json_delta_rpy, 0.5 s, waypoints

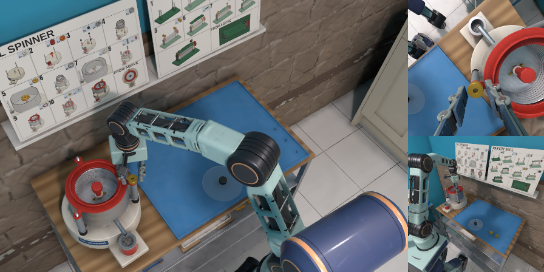R 537 71 237, 0 0 -100, 63 78 0, 36. Base. Camera -3 526 1445, 32 -48 -82, -78 -62 6

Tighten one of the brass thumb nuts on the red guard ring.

{"arm": {"position": {"x": 0.8, "y": -0.3, "z": 0.2}, "rotation": {"roll": -0.1, "pitch": 0.0, "yaw": 3.2}, "grip": 0.00}, "base": {"forward": -0.4, "left": 0.1, "turn_left": 0.0}}
